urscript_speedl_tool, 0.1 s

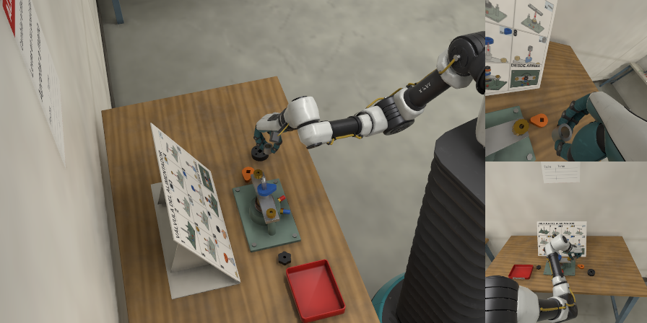R 2 1396 1304, -2 100 1, -78 -2 62, 18, tips 15 31 124, 24 65 125, 7 64 125, -10 43 56, -22 41 51. Base. Camera 1562, -4 74 67, 100 5 0

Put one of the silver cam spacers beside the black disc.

speedl(in_tool([-0.080, 0.049, 0.202, -0.03, 0.02, 0.22]), a=5)
rq_move(247)
set_thumb([0.000, 0.000, 0.000])
set_index([0.000, 0.000, 0.000])
set_middle([0.000, 0.000, 0.000])
set_ring([0.000, 0.000, 0.000])
set_little([0.000, 0.000, 0.000])
set_base([0.000, 0.000, 0.00])
